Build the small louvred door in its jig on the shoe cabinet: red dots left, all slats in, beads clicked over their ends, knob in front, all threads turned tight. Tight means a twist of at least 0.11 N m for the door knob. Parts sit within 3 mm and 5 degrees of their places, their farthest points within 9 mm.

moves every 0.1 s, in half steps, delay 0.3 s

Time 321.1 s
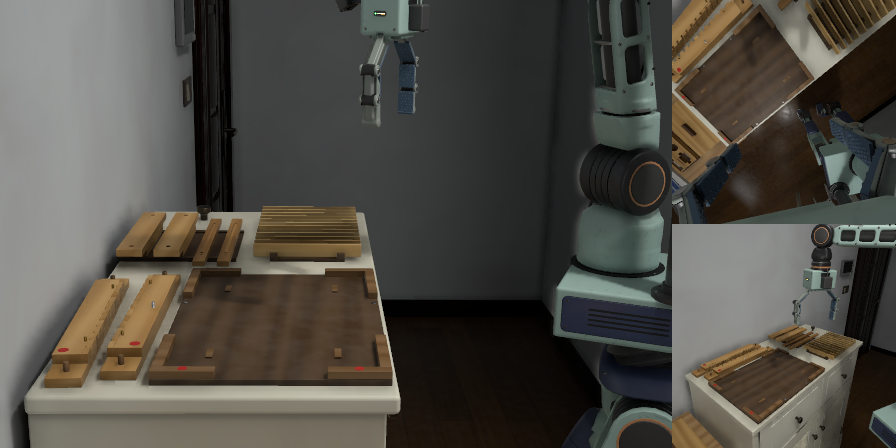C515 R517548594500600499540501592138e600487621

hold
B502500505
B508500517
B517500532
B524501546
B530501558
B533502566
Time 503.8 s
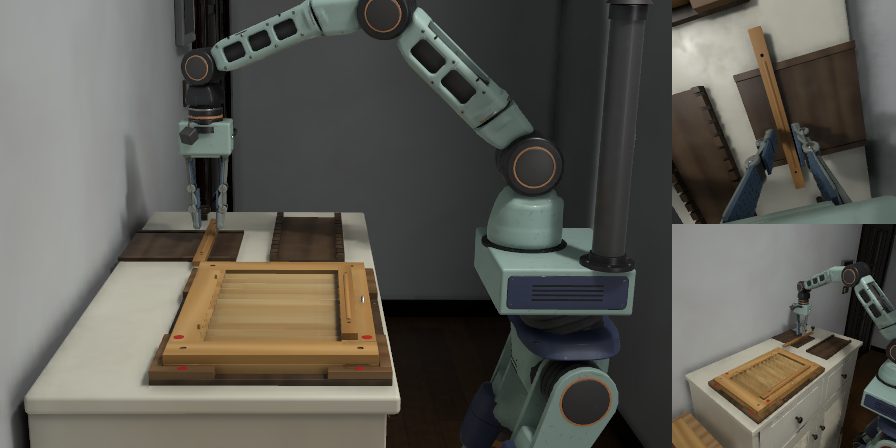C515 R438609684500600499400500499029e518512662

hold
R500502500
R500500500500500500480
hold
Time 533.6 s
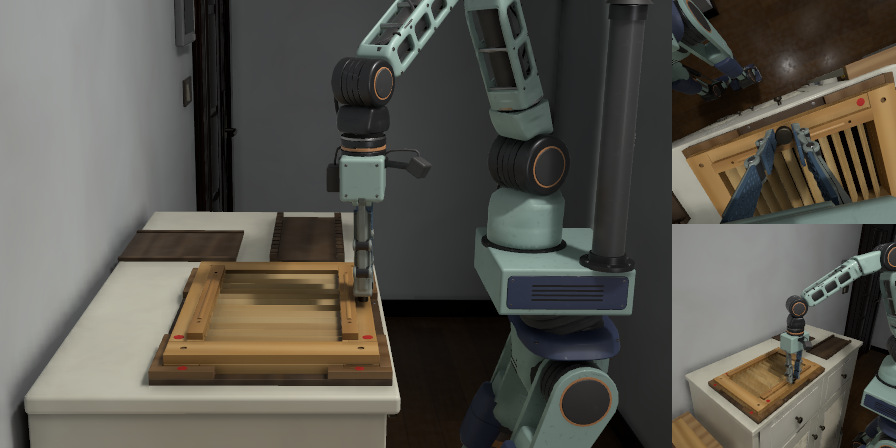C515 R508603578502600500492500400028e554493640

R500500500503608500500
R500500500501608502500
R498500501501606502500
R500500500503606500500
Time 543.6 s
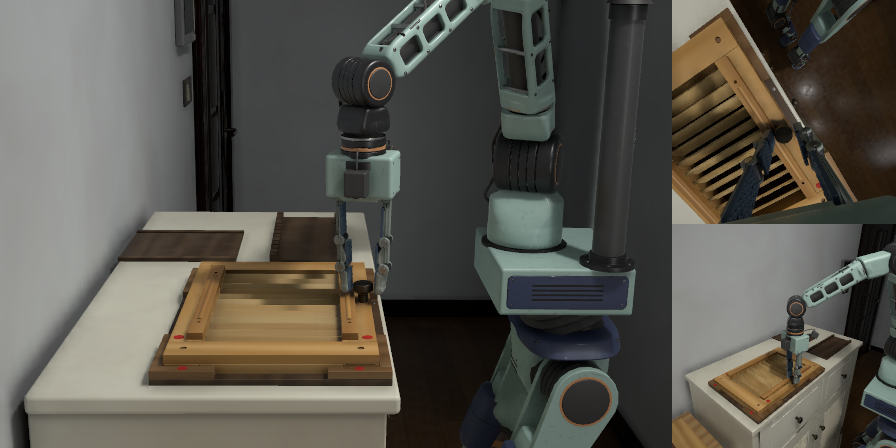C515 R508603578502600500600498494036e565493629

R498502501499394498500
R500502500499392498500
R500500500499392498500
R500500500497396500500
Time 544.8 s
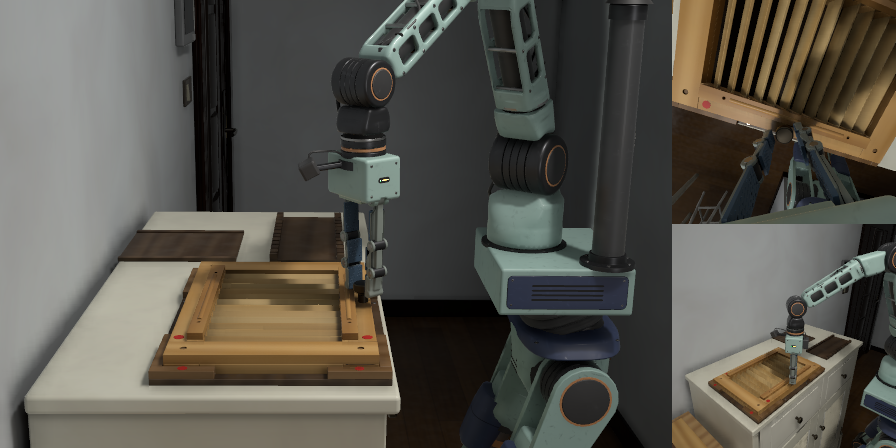C515 R508603578502600500429501570036e559492635

R500500500499394498500
R500500500499392498500
R500500500497394500500
R500500500497394500500
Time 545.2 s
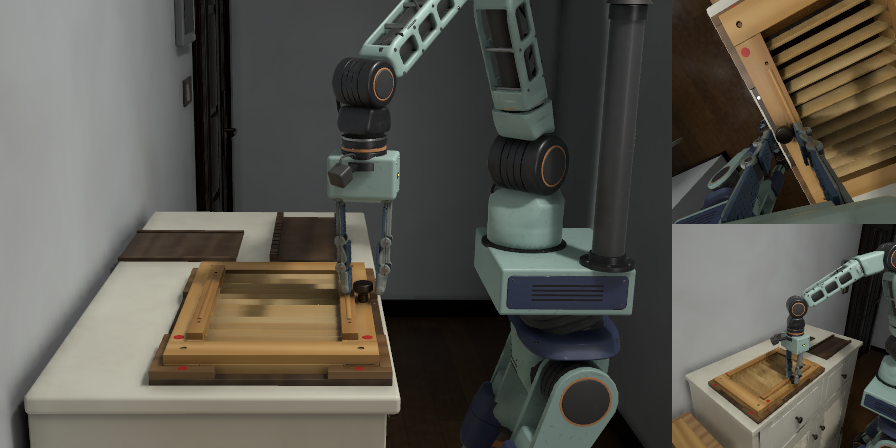C515 R508603578501600500400501496036e557492637

R500500500499394498500
R500500500499392498500e494500502
R500500500497394500500
R502500499497402500480
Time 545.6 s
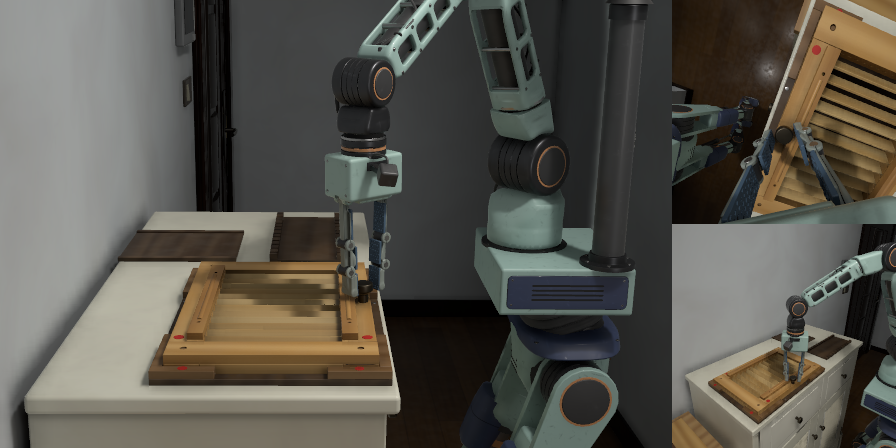C515 R508603578502600500433501425036e555493639

R500500500500444500500
R500500500500494500500
R499500498500548500500
R499500498501588502500
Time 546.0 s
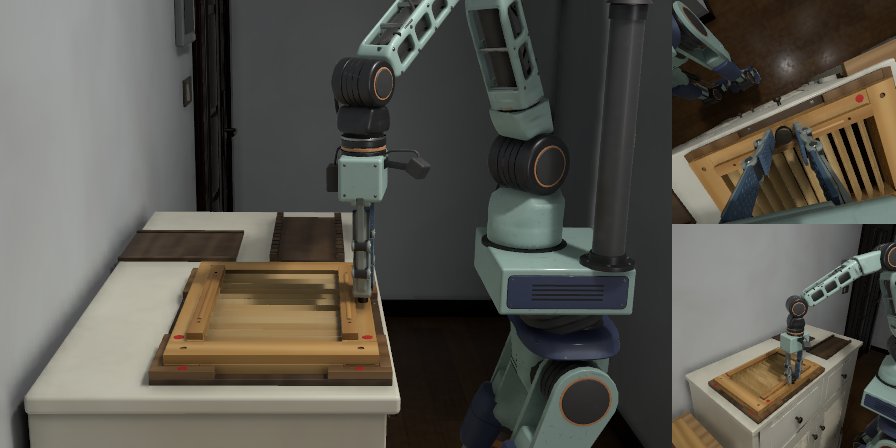C515 R508603578502600500492500400028e554493639

R500500500501604502500
R500500500501608502500
R500500500503606500500
R500500500503606500500
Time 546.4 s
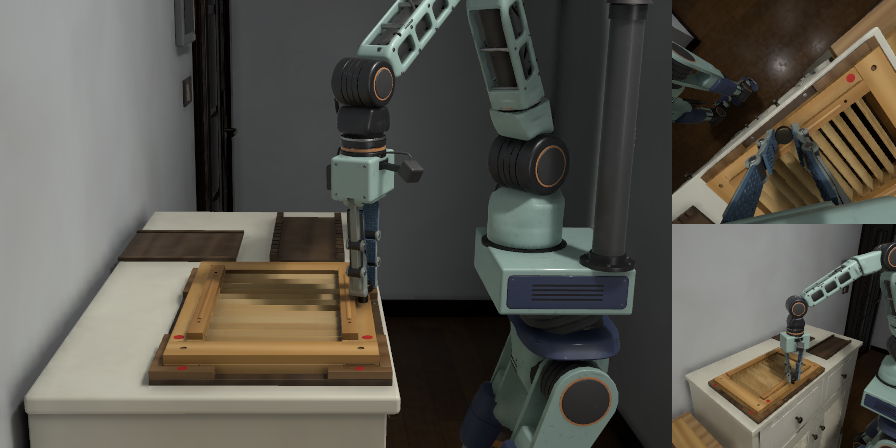C515 R508603578501600500441501419027e555492638

R500500500501606502500
R500500500501606502500
R500500500501606502500
R500500500503608500500
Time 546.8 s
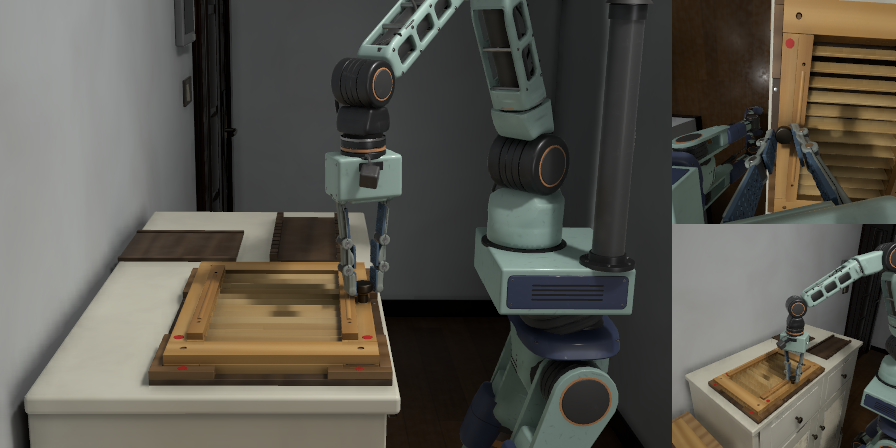C515 R508603578501600500401501486027e557492637

R500500500503608500500
R501500502501606502500
R501500502501606502500
R500500500503606500500
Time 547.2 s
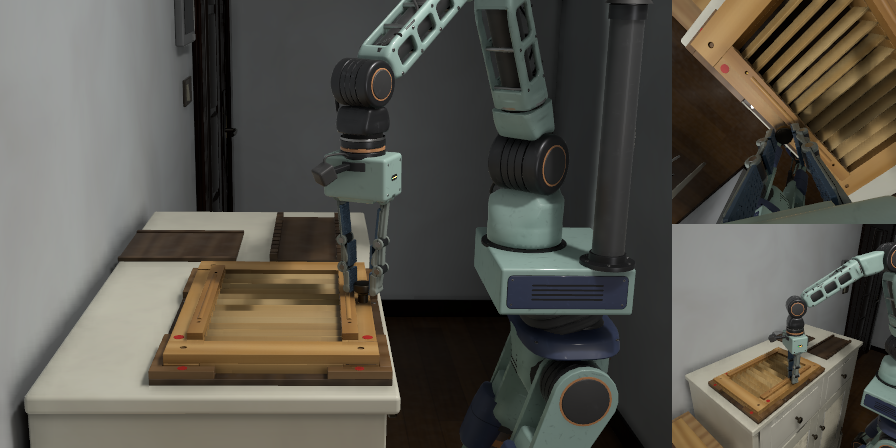C515 R508603578502600500422501562027e558492635

R500500500503608500500
R502500499501608502500
R502500499503606503500
R502500499503606500500e514502486
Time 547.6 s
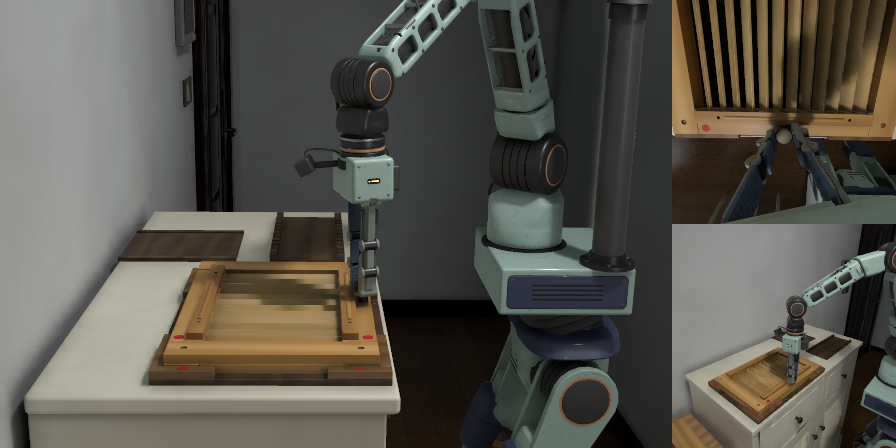C515 R508603578502600500491501600027e560492634

R502500499503608500500
R502500499503606500500
R502500499501606502500
R502500499501608502500
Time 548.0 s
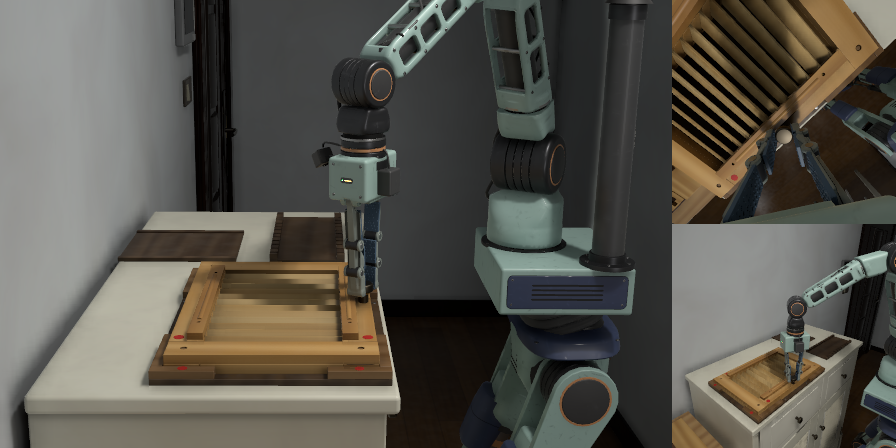C515 R508603578501600500566499575027e563493631

R500498500501610502500
R498498501502608499500
R500498503500608500500
R500498500501602502500
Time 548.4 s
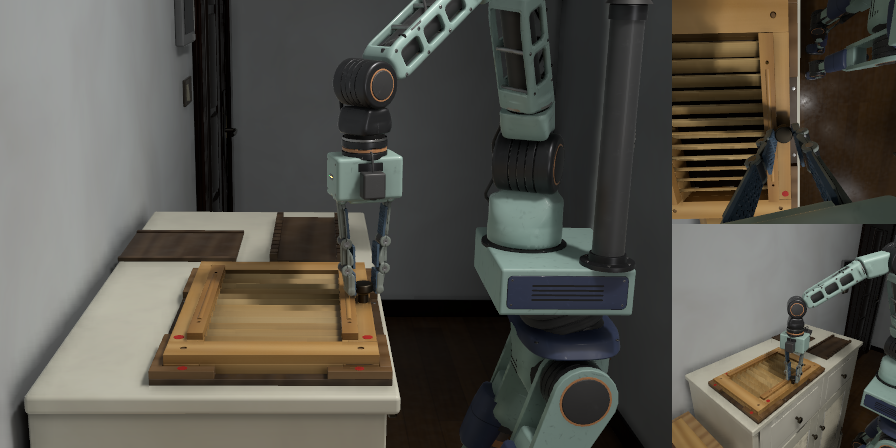C515 R508603578501600500600499504028e565493629

R500498500501564502500
hold
R501498502500506500500
hold
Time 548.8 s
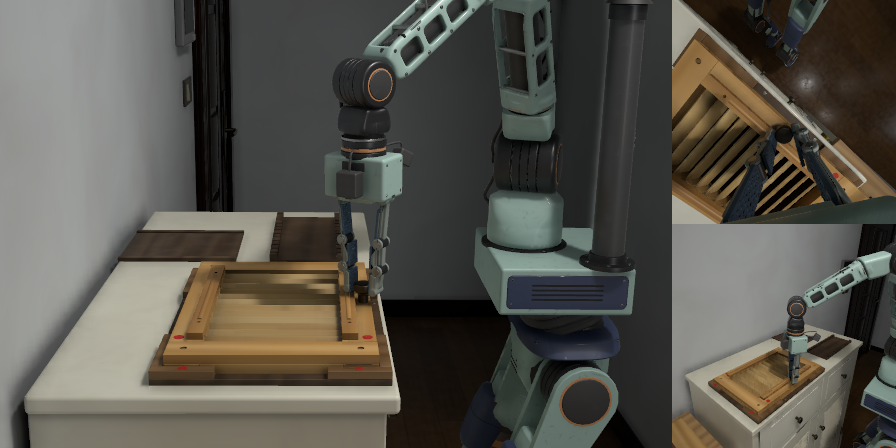C515 R508603578501600500582499442027e566493628

R500498500500502500521
hold
hold
hold
